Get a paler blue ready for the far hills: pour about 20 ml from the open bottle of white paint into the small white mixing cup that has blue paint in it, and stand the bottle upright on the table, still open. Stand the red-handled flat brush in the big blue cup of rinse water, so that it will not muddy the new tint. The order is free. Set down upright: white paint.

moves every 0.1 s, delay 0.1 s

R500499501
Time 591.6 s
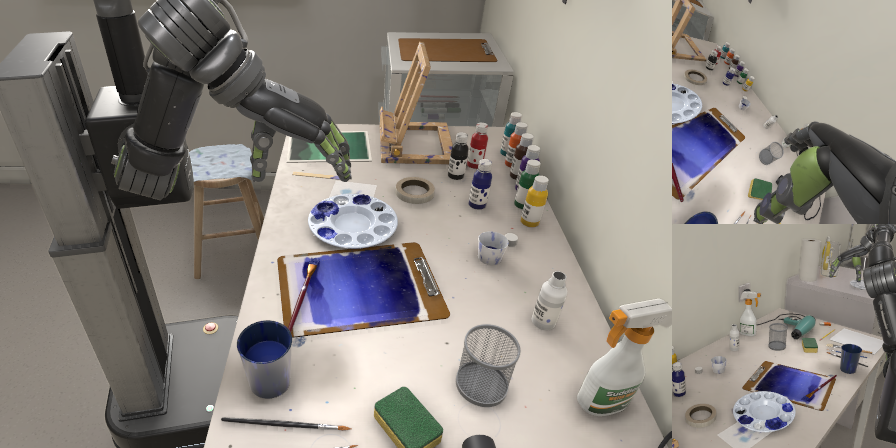C537 R485581391500600500598500518084t516498613i525600610m507602614r489602610l471598591e439562451

R501500501
R505502502500498499500
R512506504501495497500
R522510506502492495500
R531514508503489492500
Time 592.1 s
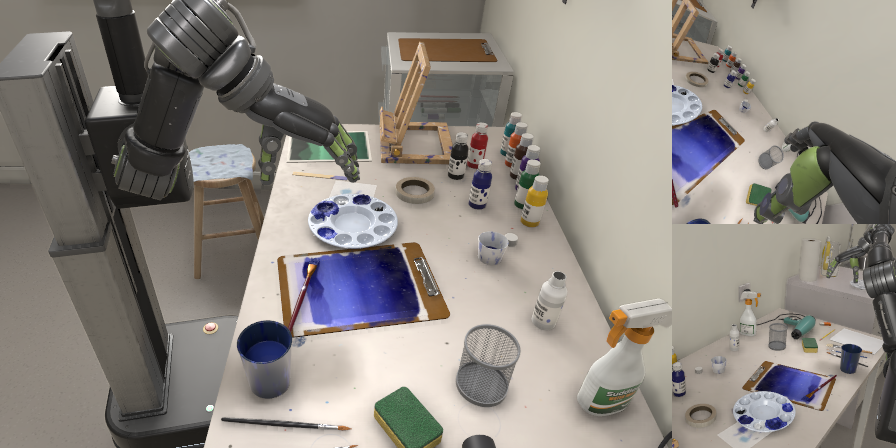C537 R490583392503600502597496524084t516498613i525600610m507602614r489602610l471598591e441563450

R538518511504487489500
R544521515505485486500
R549524519507484484500
R554525524509484481500
R556524528511486478500
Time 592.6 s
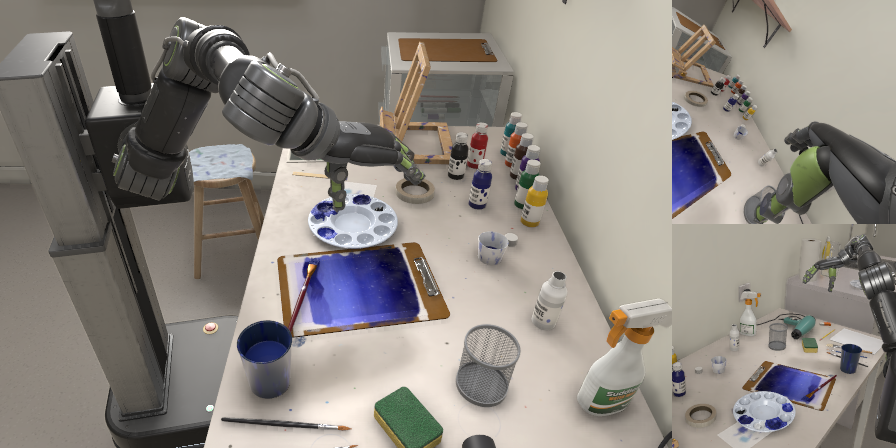C537 R514595400526595516583470547084t516498613i525600610m507602614r489602610l471598591e446566444

R557522531514489475500
R556520533517492473500
R554517532519497472500
R550512528522502472500
R547509523524507473500
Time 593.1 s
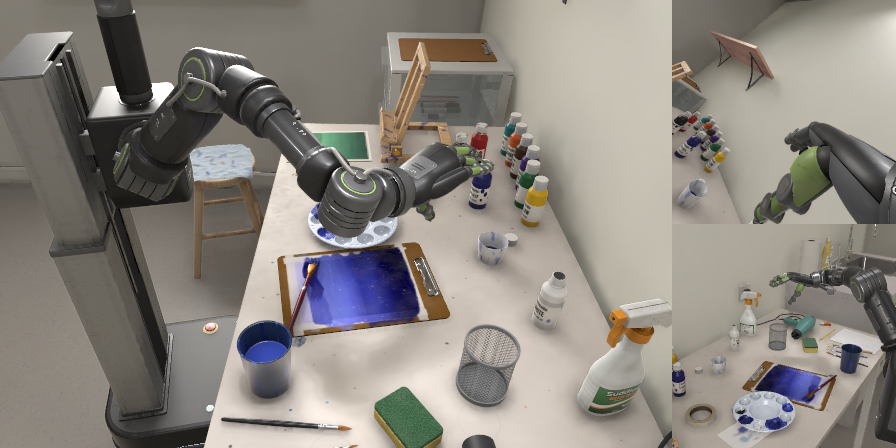C537 R543604417561565545553424538084t516498613i525600610m507602614r489602610l471598591e453574436

R543507516526512476500
R539507508528517480500
R534508500529522485500e509520483
R529512493530524490500e506519482
R524516488530525495500e505519483
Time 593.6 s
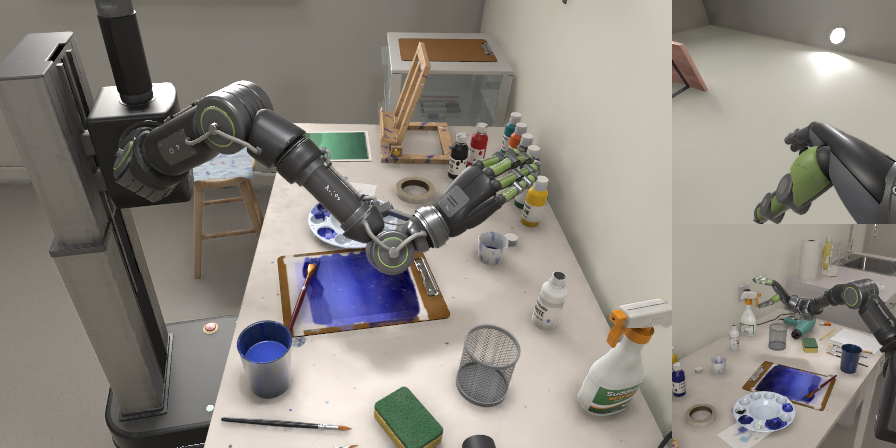C537 R564607419589518541527405482084t516498613i525600610m507602614r489602610l471598591e458584427

R520521485531525501500e505519484
R516526484531523505500e502518485
R512529486530520509500e501517485
R509530489529517511500e500515486
R506530493528514512500e499514487
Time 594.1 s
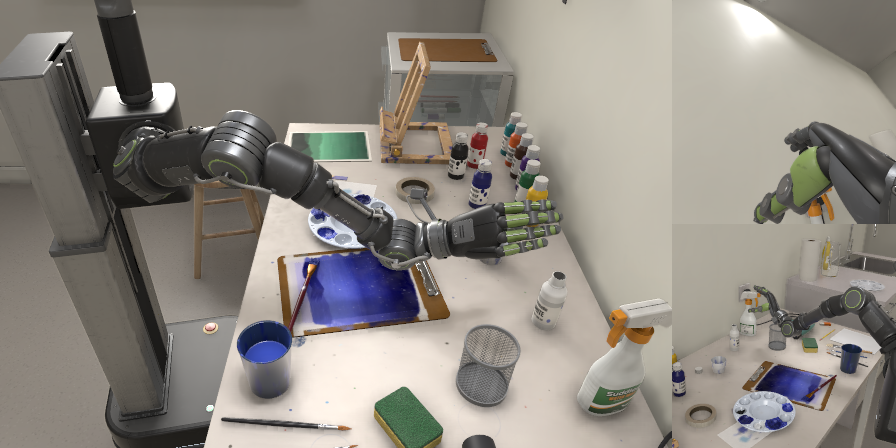C537 R573621411598513511517433428084t516498613i525600610m507602614r489602610l471598591e460593420

R504529498527510513500e498513488
R502525502525507513500e497511489
R501520505523504511500e498510490
R500515506520503509500e497508491
R500512507517501508500e497509491
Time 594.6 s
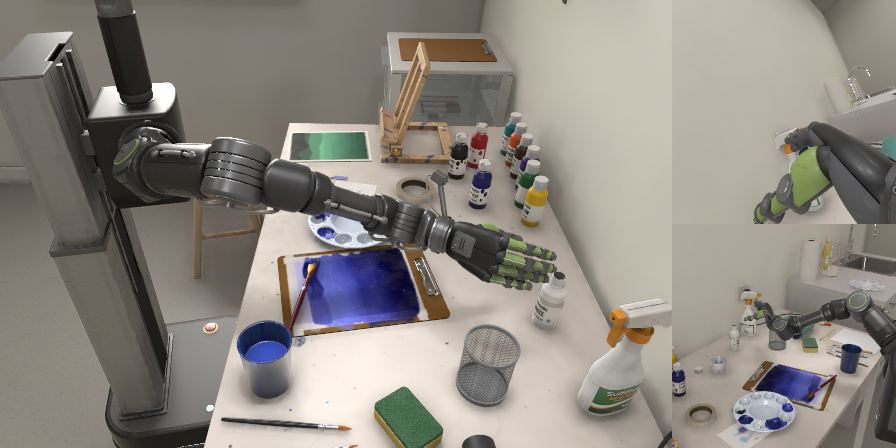C537 R574634411595529509517473405084t516498613i525600610m507602614r489602610l471598591e459599415

R500508508514500506500e497507493
R499505507512499504500e497503495
R499502506509499503500e499502497
R499500504505499502500e499503497
R499499501502500501500
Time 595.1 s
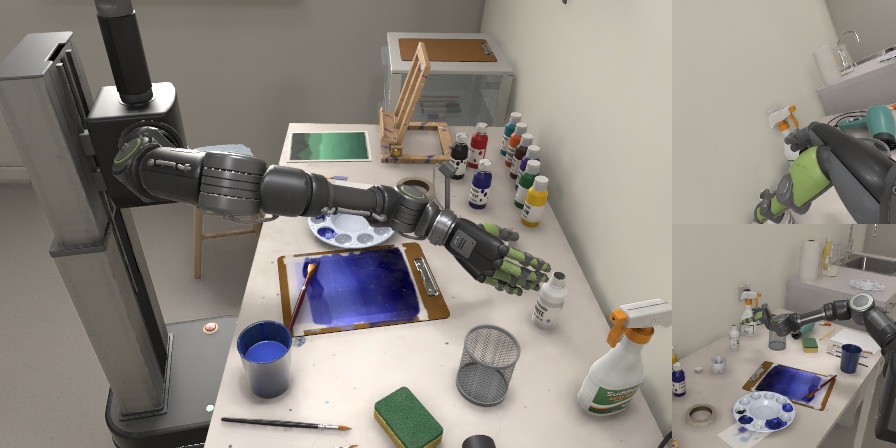C537 R575637414593534515519494402084t516498613i525600610m507602614r489602610l471598591e457601412

hold
R499498501
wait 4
R499498501
R498498501
hold
hold
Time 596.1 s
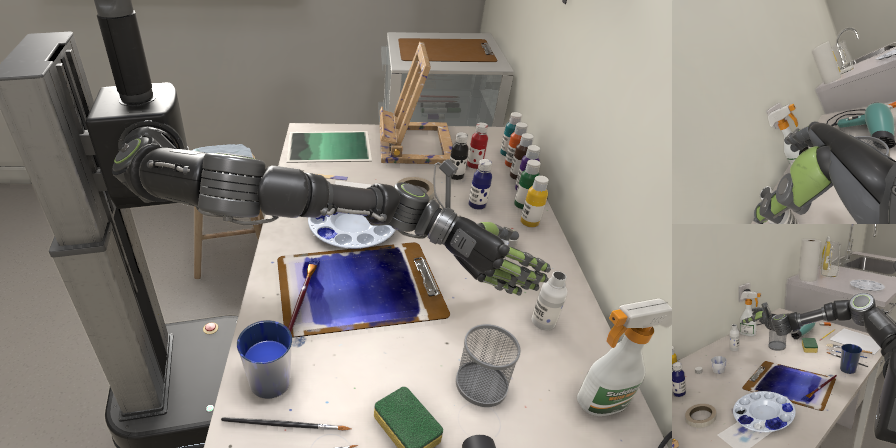C537 R574637414593534515519494402084t516498613i525600610m507602614r489602610l471598591e457601412

R499498501
hold
R499499501
R499504501e500506500
R499512501e500513500
R499520501e500520500
R499525501e501524500
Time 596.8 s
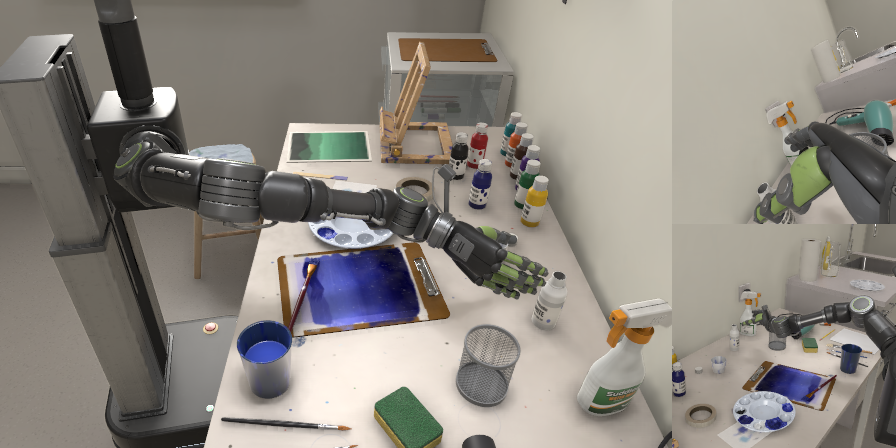C537 R574642414593534515519494402084t516498613i525600610m507602614r489602610l471598591e457605412

R499526501e501525500
R499523500e500523500
R499522500e500523500
R499521501e500523500
R499520501e500523500
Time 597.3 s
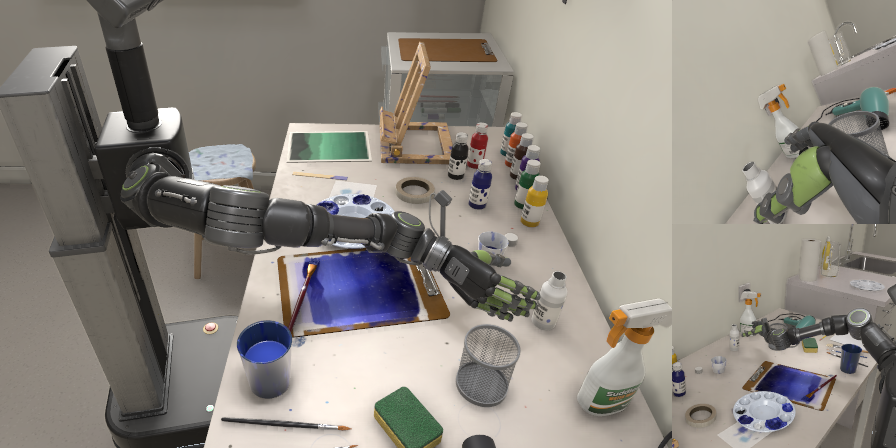C537 R574655414593534515519494402084t516498613i525600610m507602614r489602610l471598591e457618412

R499515501e498521499
R499508501e499514499
hold
hold
hold
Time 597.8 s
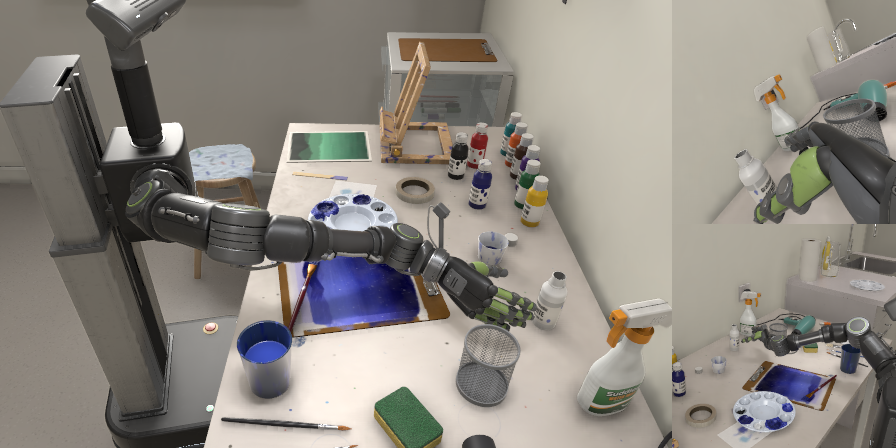C537 R574659415593534515519494402084t516498613i525600610m507602614r489602610l471598591e457623412

hold
hold
R503502501t500504500i500497501m500496500r500497501l501498501
R509506502t500509500i500492502m500490500r500491501l501494503
R517512504t500512500i500490503m500488500r500489501l501492504
R523516504t500507500i500494502m500499500r500496500l500496502
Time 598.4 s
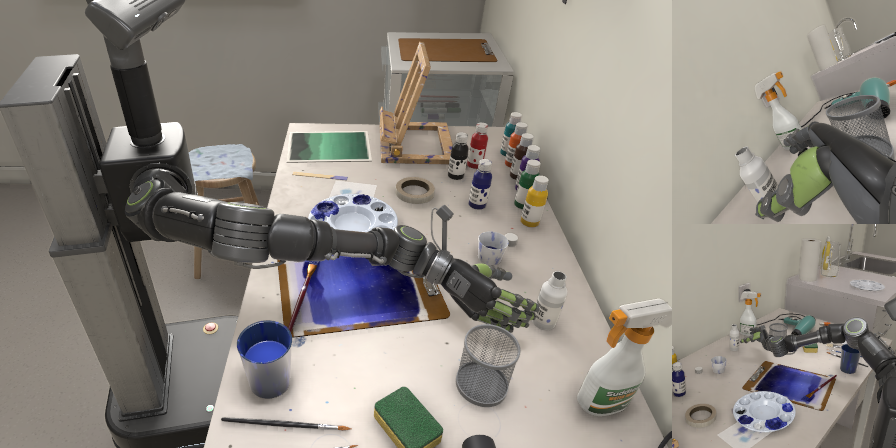C537 R578662415593534515519494402071t516506614i525593612m506593614r489593611l472592594e461625415

R525516505t500504500i499500500m500499500r500497500l500497502
R525512505t500501500i500499500m500498500r500498500l500499500
R522507505t500502500i500497501m500496500r500497500l500498501
R518503504t500502500m500499500
R512500503t500510500i500495501m500498500
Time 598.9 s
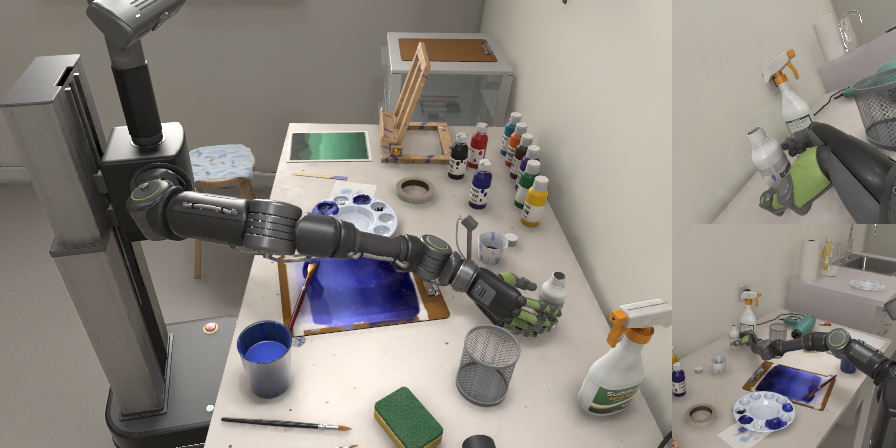C537 R591668417593534516519494402063t516510613i525588613m506591614r489589611l471589595e470634429

R507499503t500501500i501500500m500499500
Rt500507499i500497500m500497500
Rt500496500i500502500m500499500
hold
hold
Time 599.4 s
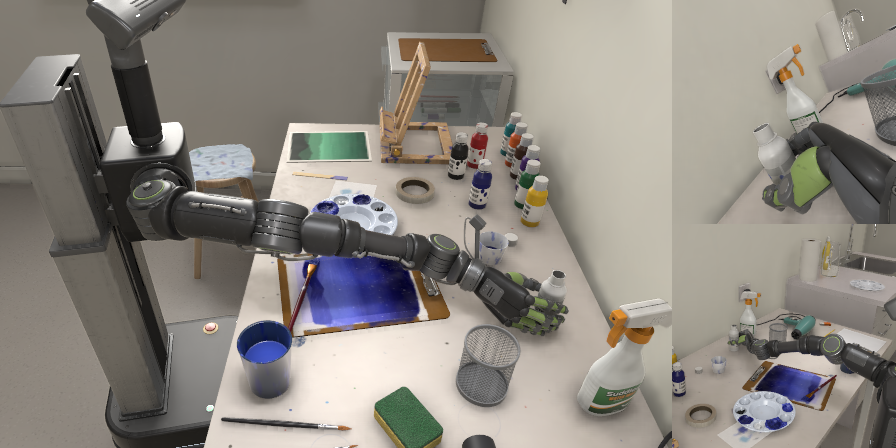C537 R593668418593534516519494402058t516513613i525586613m506589614r489589611l471588595e471636432

Rt500498500
Rt500503500i500497501m500497500r500497500l500498501
R501499500t500505500i500495501m500495500r500495500l500496501
R503499501r500495500
Rt500504500i500496501m500495500r500495500l500497501
Rt500504500i500495500m500495500r500495500l500501500
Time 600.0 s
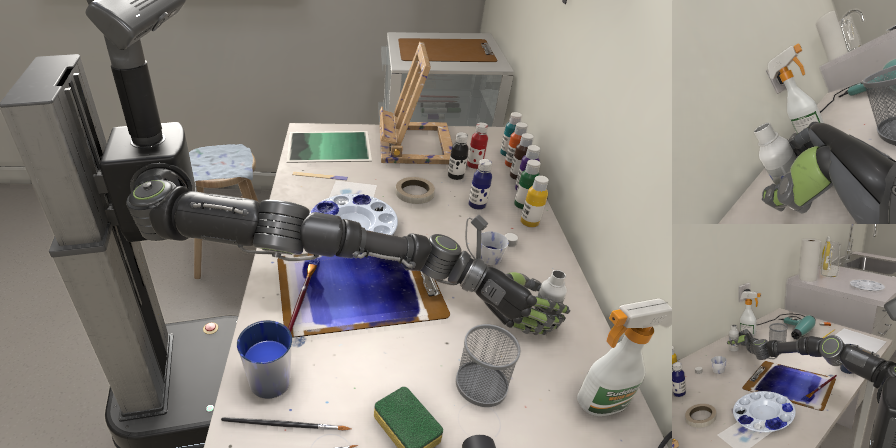C537 R594669418593534515519494402050t516516614i525581614m506584614r489584611l471584597e471638434

Rt500504500i500495500m500495500r500495500l501500500
Rt500504500i500498500m500495500r500495500l501497501
Rt500505500m500495500r500495500
Rt500505500i500499500m500495500r500495500
Rt500505500m500495500r500495500l500496501
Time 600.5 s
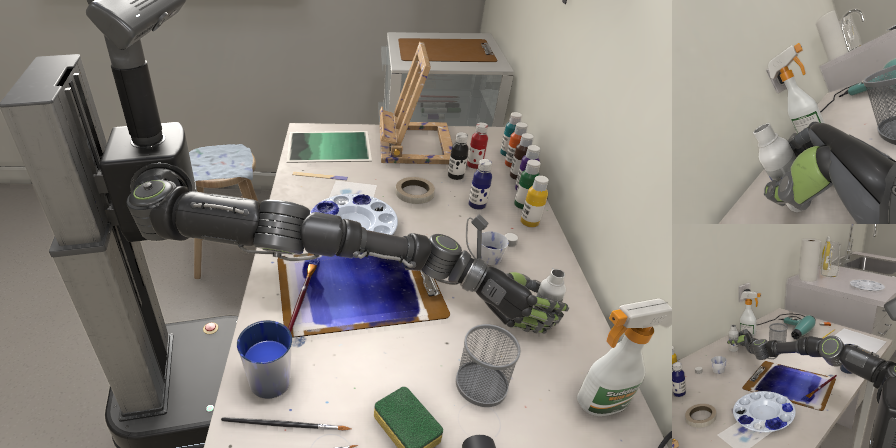C537 R594668418593534515519494402039t516522614i525577614m506576615r489576611l472582598e471638434

Rt500500499i500504500m500497500r500495500l500496501
Rt500507498i500501500m500499499r500498500l500493501
Rt501515496i500497500m500498499
Rt501520495i500493500m500496499r500498500
R499497500t501517496m500495499
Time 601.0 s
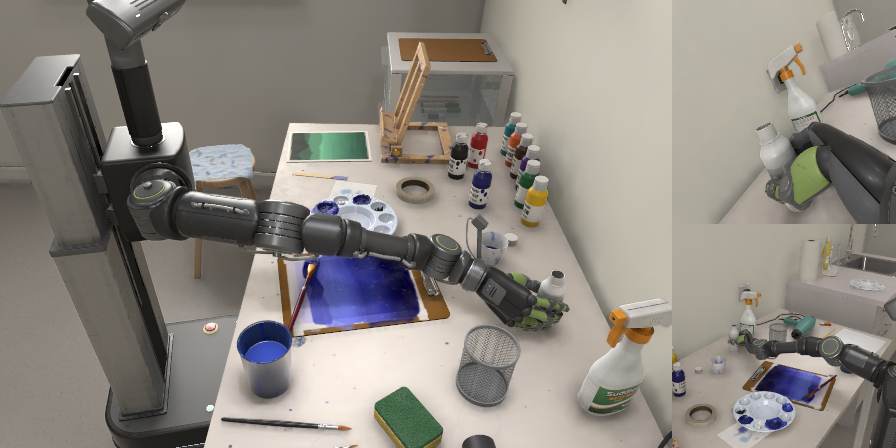C537 R594668418593534515519494402037t517524613i525579614m506576614r489574612l472574599e471638434

R499493500i499493500m500494499r500496499
R498487503501500500500
R497481508503501501500
R495477515506502501500i500494500r500498500
R493476524510503502500
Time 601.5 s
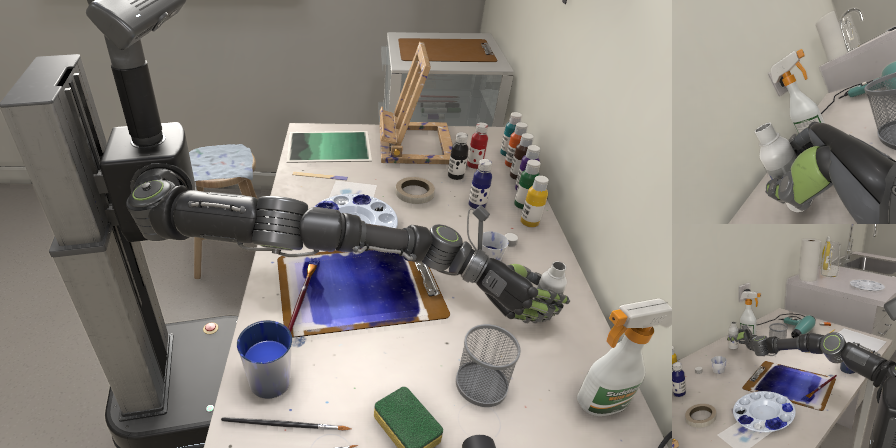C537 R593662420593534516517498402037t516523613i524578614m506574614r489574611l472574599e471633433

R491477533514503502500
R489479540517504503500
R488481543518505504500
R487482545519505504500
R488484546519504504500
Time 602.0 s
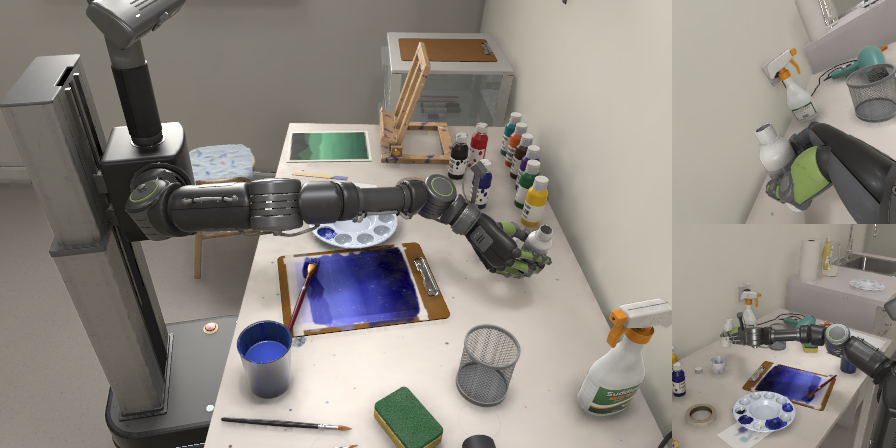C537 R588652440592534519509528404037t516524613i525578614m506575614r489574611l472574599e470624435

R488486545519505504500
R488490545519505504500
R487494545519505503500
R488501544519505503500
R488507543519505504500
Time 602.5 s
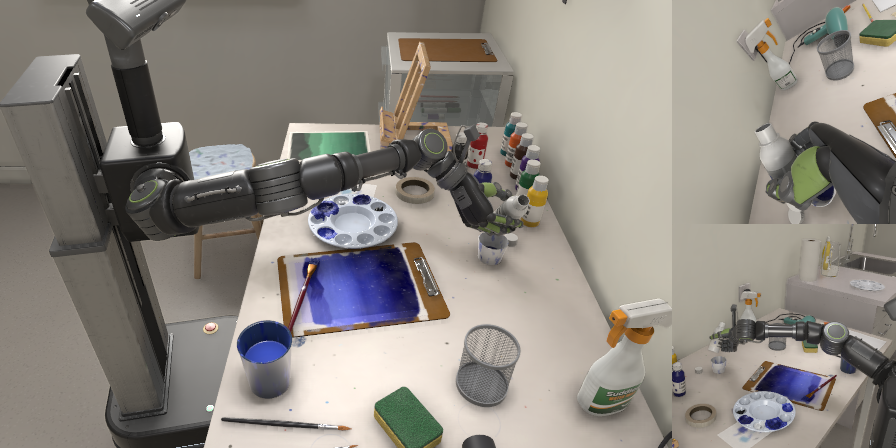C537 R582649463592533522498559419037t516524613i525578614m506575614r489574611l472574599e470621444

R489514540519504504500
R490518536518504503500
R492518528518503503500
R494513519518502502500
R496507510518501502500
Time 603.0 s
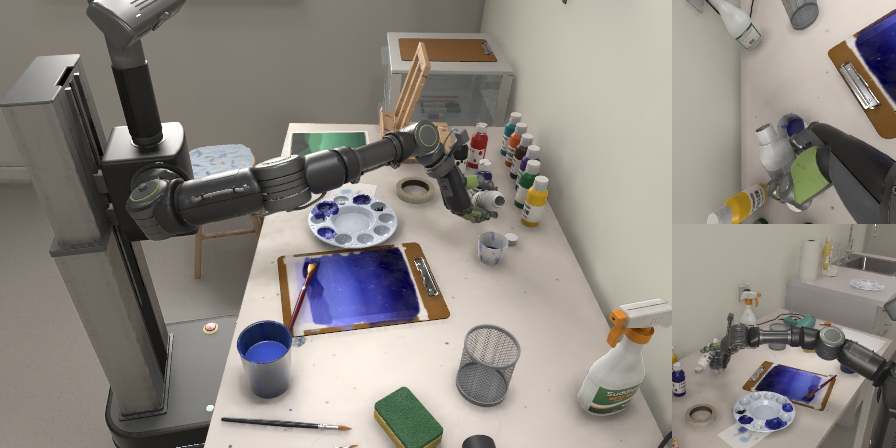C537 R578657480591530527489582443037t516524613i525578614m506575614r489574611l472574599e472624447

R497501504516500501500
R499497501513499501500
R499497500509499501500
R499498500505500500500
R499498501502500500500t502519495i500492500m500494499l500498500
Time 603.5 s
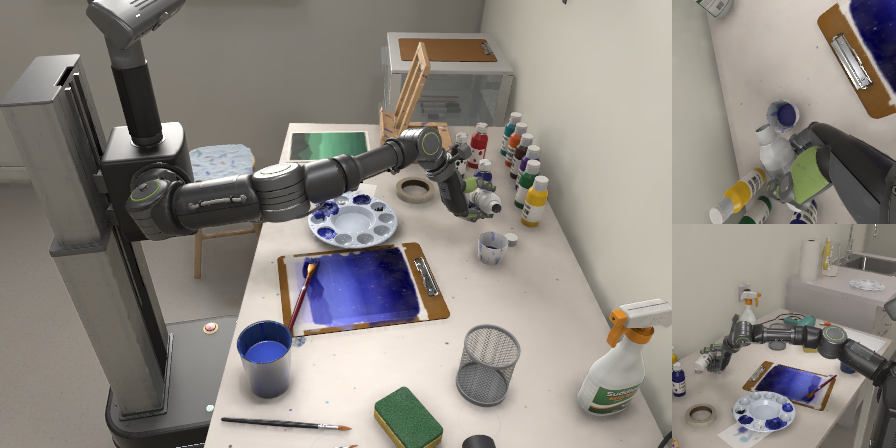C537 R578657481591526532488591461037t516524613i525578614m506575614r489574611l472574599e471625442

hold
hold
hold
R499499500
hold
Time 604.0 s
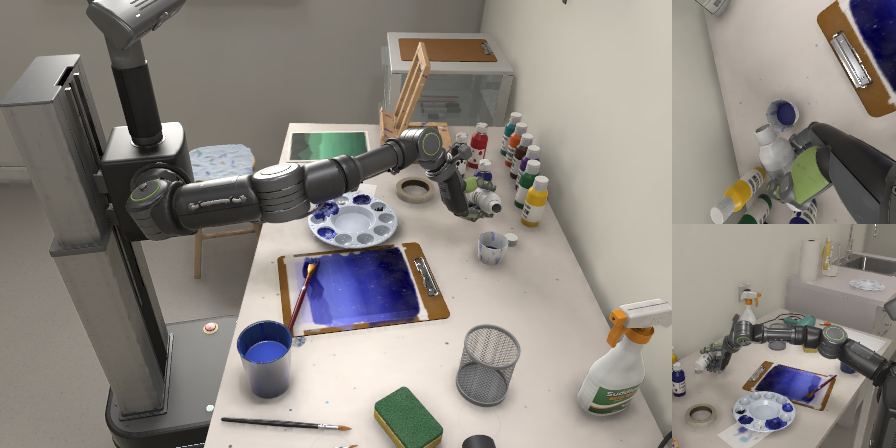C537 R578657481591526533488592462036t516523613i525577614m507575614r489574611l472572599e471625442

hold
hold
hold
hold
hold
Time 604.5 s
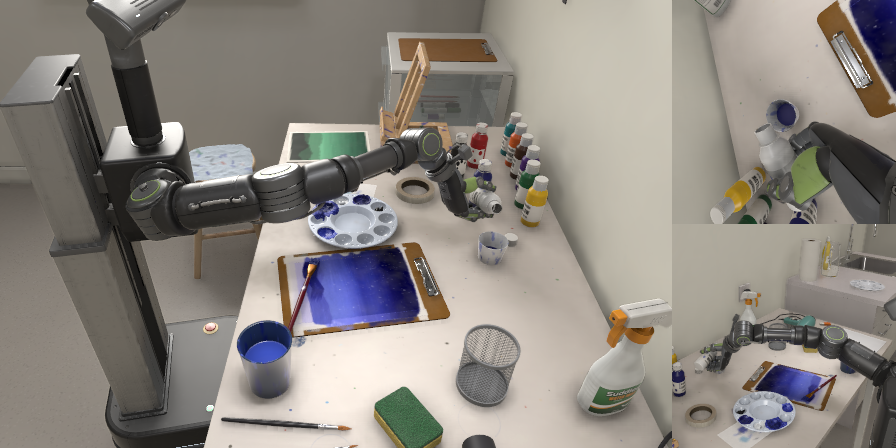C537 R578657481591526533488592462036t516523613i525577614m507575614r489574611l472572599e471625442

hold
hold
R499499500503500500500
R499500500507499500500
R500502499511499501500
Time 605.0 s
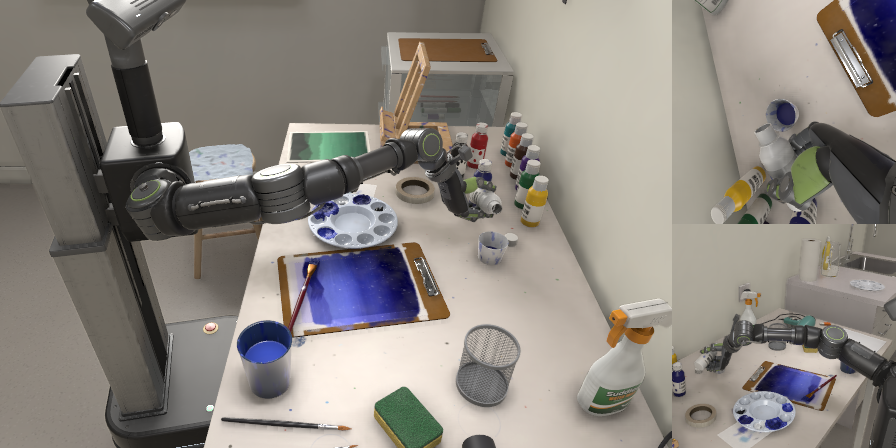C537 R578657480591525534488593466036t516523613i525577614m507575614r489574611l472572599e471625441

R501503499514499502500
R501505499516499502500
R500505499516499501500
R499504499515500501500
R499501499512500500500
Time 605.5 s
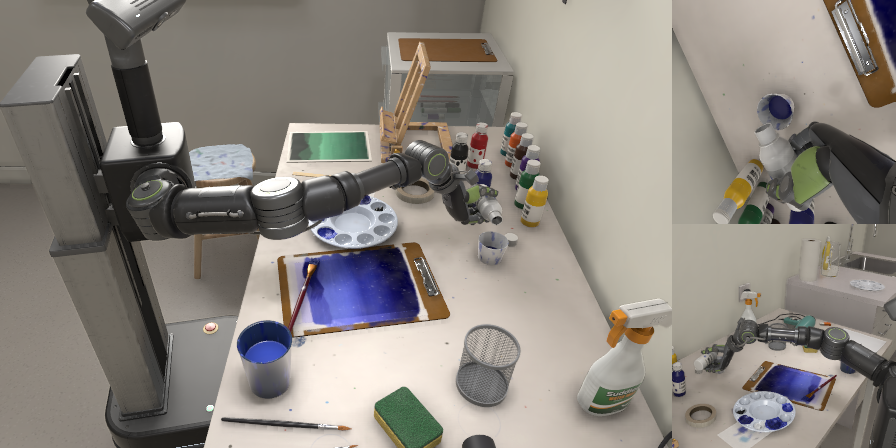C537 R578660480590517541485599492036t516523613i525577614m507575614r489574611l472572599e471630435

R499500500509499500500
R499498500506499500500
hold
hold
hold
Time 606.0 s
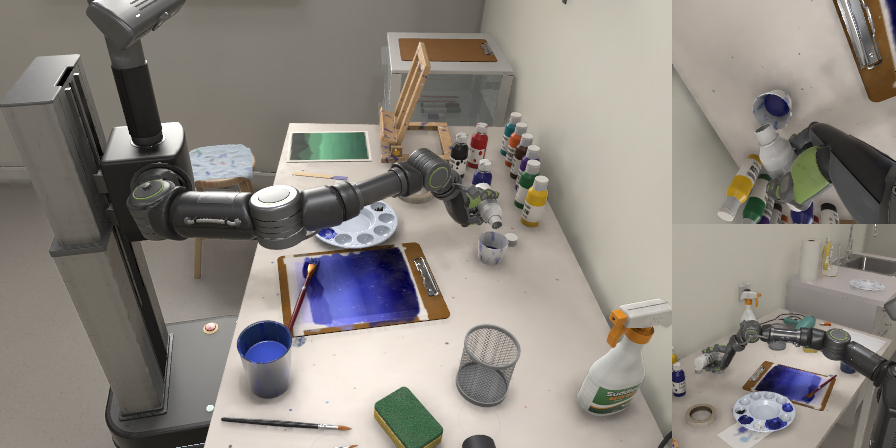C537 R578660480589513543485599501036t516523613i525577614m507575614r489574611l472572599e470631433

hold
R499498500504500500500
R499497499508500501500
hold
R499498500502500500500
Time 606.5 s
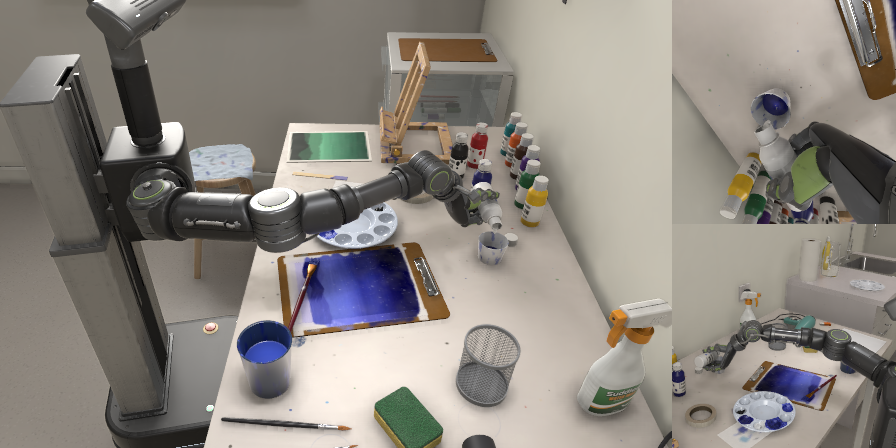C537 R579659479589511544484598508036t516523613i525577614m507575614r489574611l472572599e470632431

hold
hold
hold
hold
R498497500505500500500
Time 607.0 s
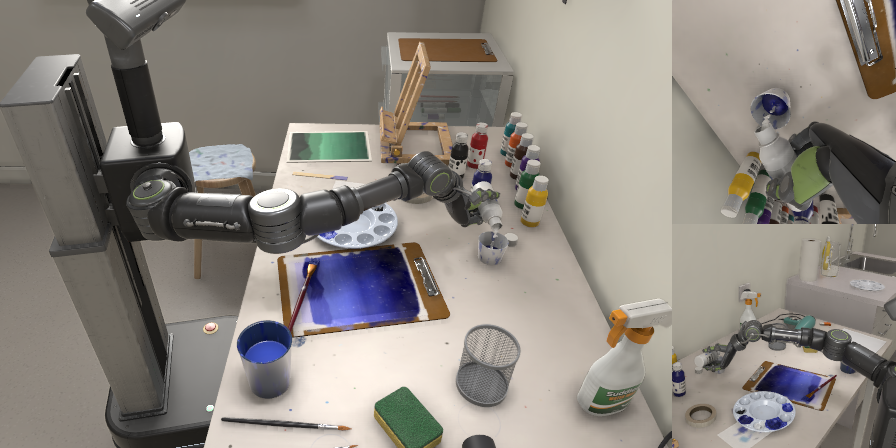C537 R579659479589511544484598508036t516523613i525577614m507574614r489574611l472572599e470632431

R498495499508500501500
R499496499506500501500
R499498500503500500500
hold
R499498501
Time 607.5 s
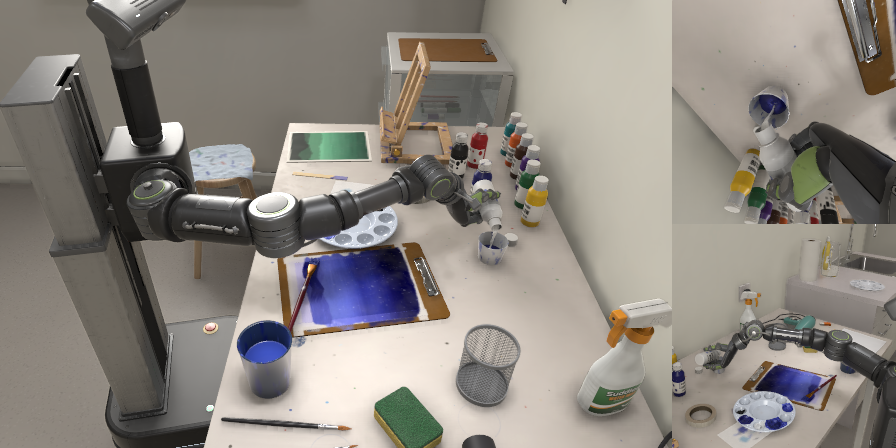C537 R578658479589508544483597516036t516523613i525577614m507574614r489574611l472572599e470633429

hold
hold
hold
hold
hold
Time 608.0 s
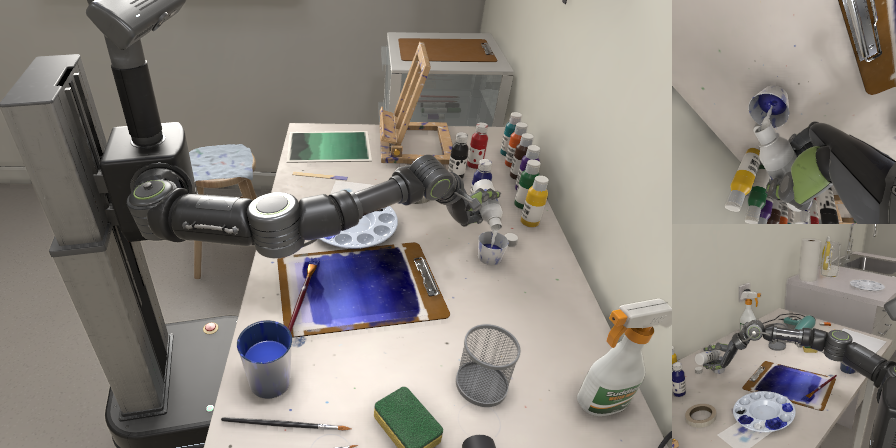C537 R578658479589508544483597516036t516523613i525577614m507574614r489574611l472572599e470633430

hold
R499499501499500500500
R499499501495500499500
R499499502490500499500
R498499503486500499500
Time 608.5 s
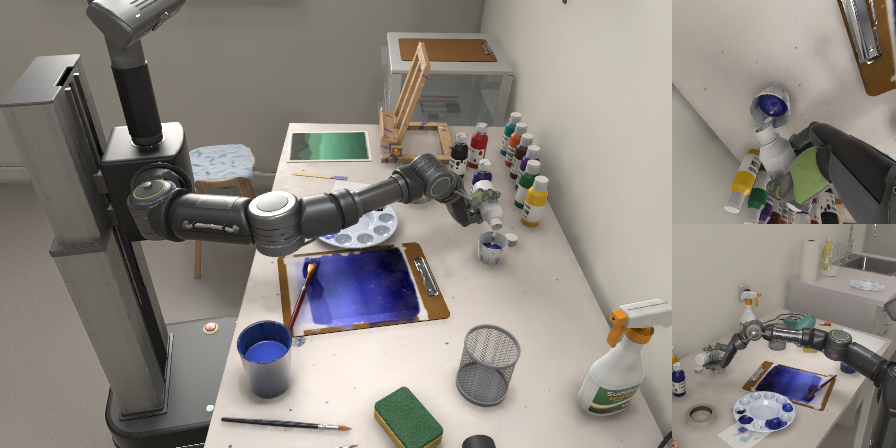C537 R578658479589510544484598510036t516523613i525577614m507574614r489574611l472572599e470632431

R498500504483500499500
R499500503482500499500
R499499503483501499500
R499496502483501498500
R499495502483500498500
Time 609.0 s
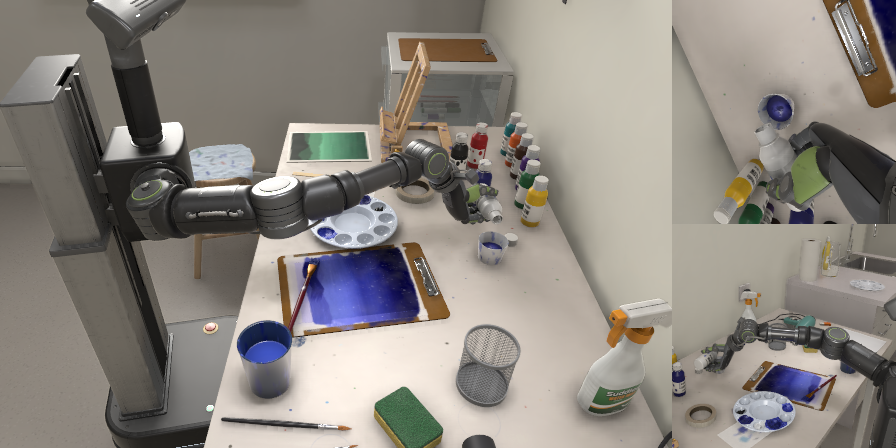C537 R578659480590521539486597480036t516523613i525577614m507574614r489574611l472572599e471628438

R499494501485500499500
R499495502487500499500
R499496501492500499500
hold
hold
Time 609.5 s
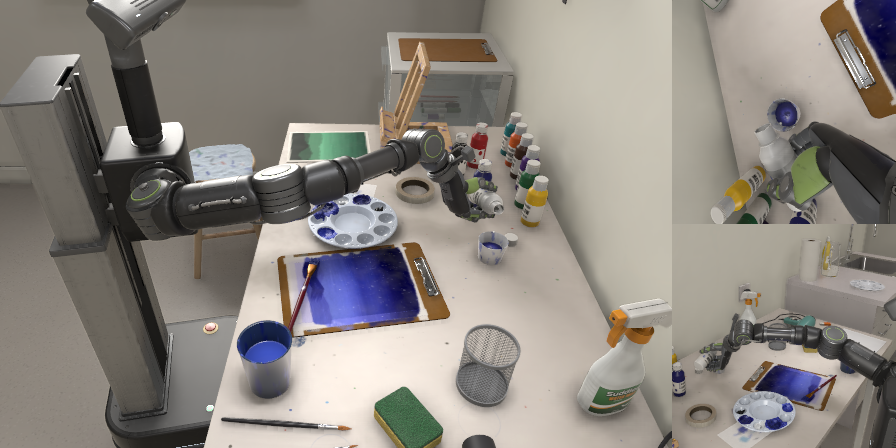C537 R578657480590526535488592462036t516523613i525577614m507574614r489574611l472572599e471625442

hold
hold
hold
hold
hold
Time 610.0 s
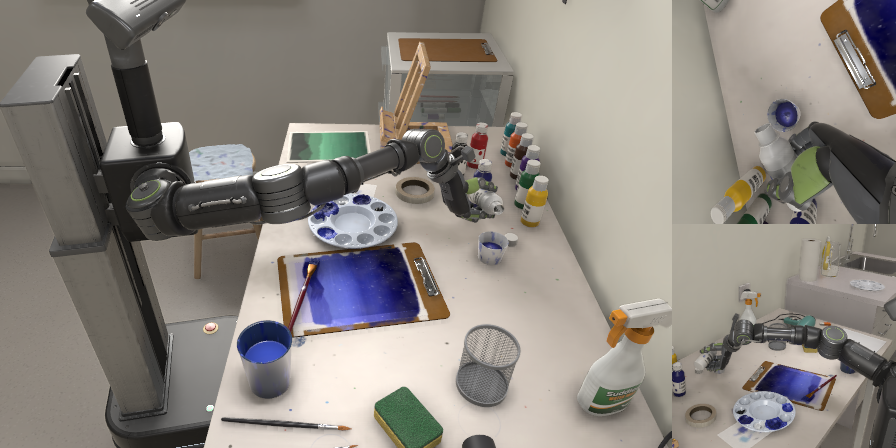C537 R578657480590526535488592463036t516523613i525577614m507574614r489574611l472572599e471625442

hold
hold
hold
hold
hold
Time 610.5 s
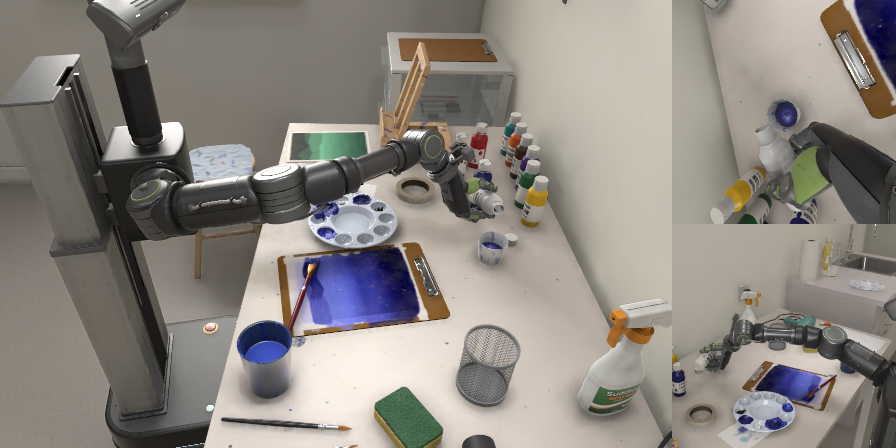C537 R578657480590526535488592463036t516523613i525577614m507574614r489574611l472572599e471625442

hold
R499499501498500500500
R499500501495500500500
R499500501491500499500
R499499500487500499500
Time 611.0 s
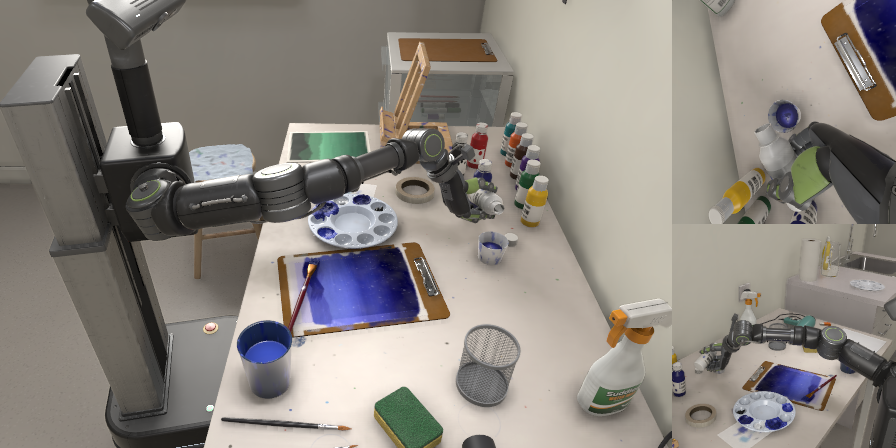C537 R578658480590528533488589457036t516523613i525577614m507574614r489574611l472572599e472625444

R500495496484500499500
R501490490482499498500
R503483480481498497500
R504480471481497497500
R505481464481496496500
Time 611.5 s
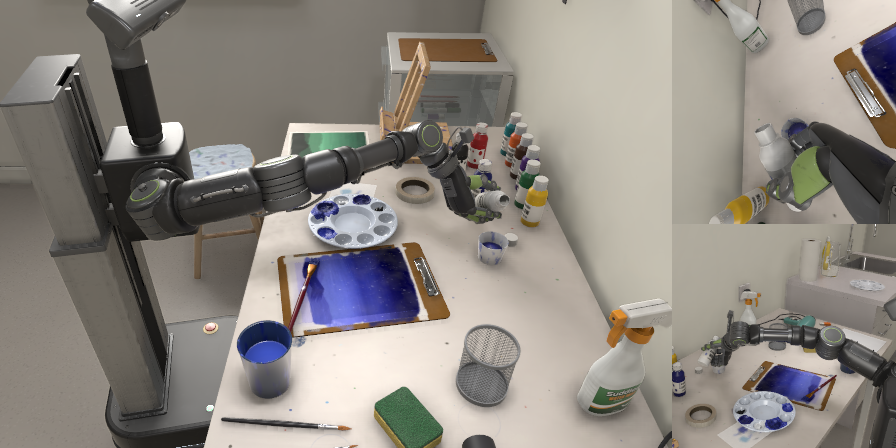C537 R580652472590534526493572431036t516523613i525577614m507574614r489574611l472572599e471623447

R506484460481495496500
R506490458481495496500
R507496458481495496500
R507502458481496496500
R507506459481496495500
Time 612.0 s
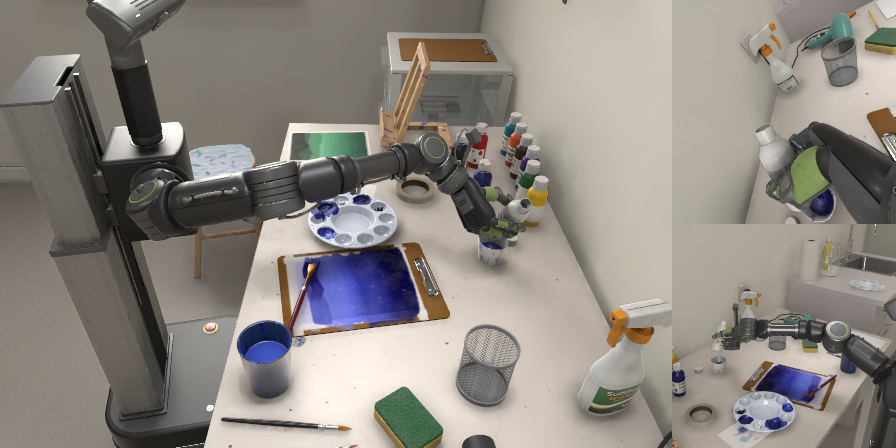C537 R584649450591536521504544410036t516523613i525577614m507574614r489574611l472572599e469621437

R506511459482495495500
R506515458481495496500
R506516457481495496500
R507517459481495496500
R505518463483496496500
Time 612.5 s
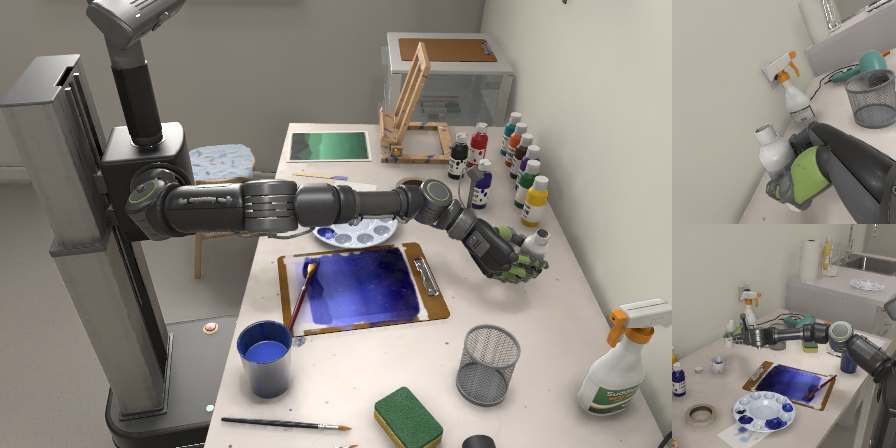C537 R588657428592536518514512402036t516523613i525577614m507574614r489574611l472572599e468625429

R504519470486497497500
R502518480491498498500
R501518488494499498500
R500514495
R499510499
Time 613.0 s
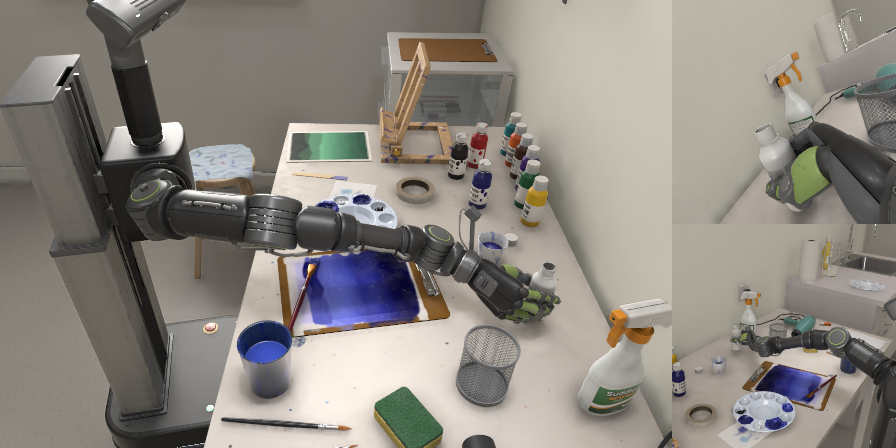C537 R589667418592535516518495402036t516523613i525577614m507574614r489574611l472572599e469631428

R499506500
R499503500
hold
hold
Ri499493500
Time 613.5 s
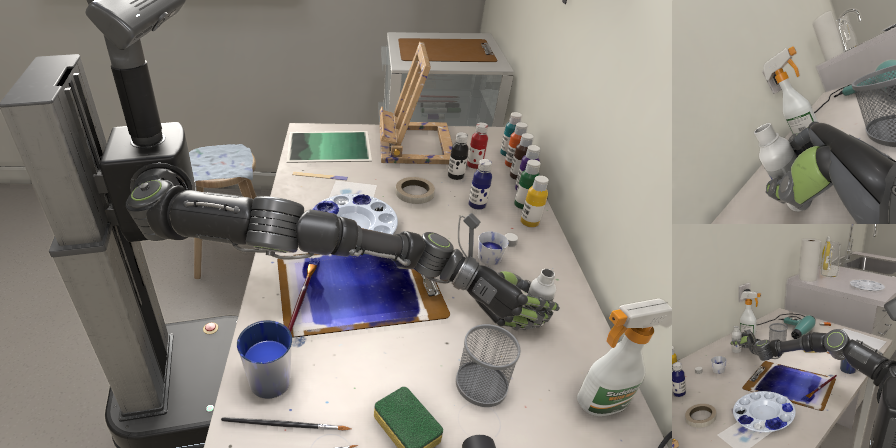C537 R589668418592535515518495402036t516523613i525577614m507574614r489574611l472572599e469633429

Rt501510498i499499500m500501500r500504501l500506500
Rt501493500i500510499m500512500r500514501l499515497
Rt500483500i500515498m500516500r500516500l500516496
Rt500481500i500515498m500517500r500515499
Rt500487500i500509498l500508497
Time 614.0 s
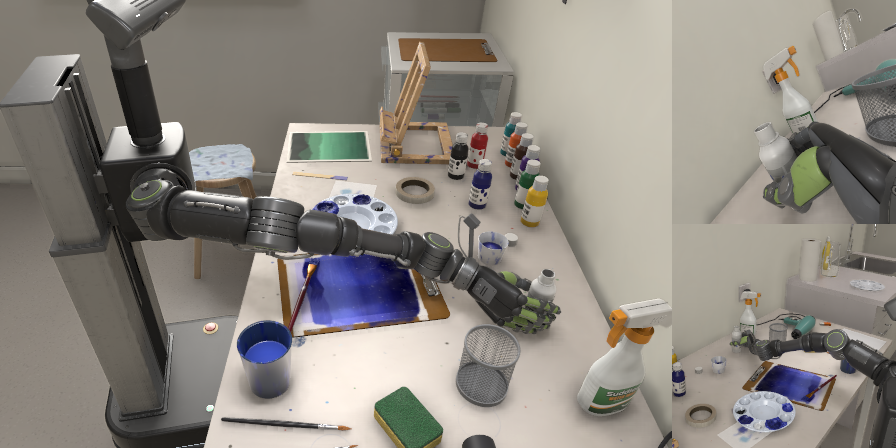C537 R590669418592535515518496402063t516511613i525590612m507590615r489590612l472588595e469633429

Rt500495500
hold
R499499501
hold
hold
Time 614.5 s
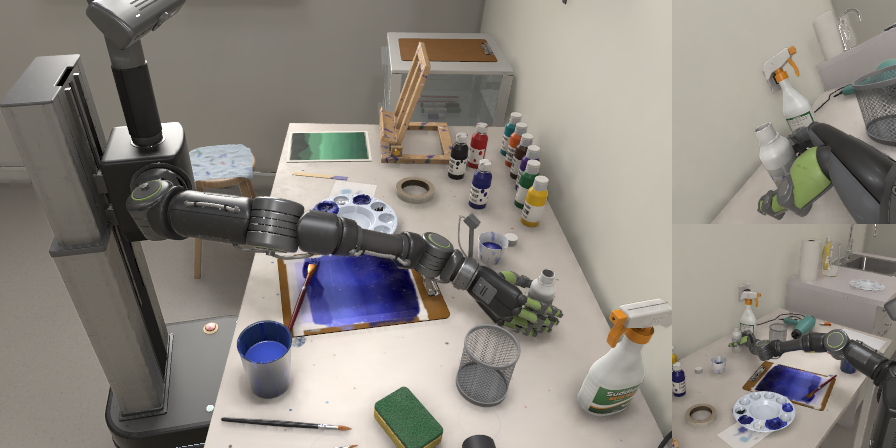C537 R590669418592535515518496402073t516505613i525594611m507595615r489594612l471592594e469633429

hold
R499497501
R499494501e499499497
R499490500e499494497
R498486499e500488499
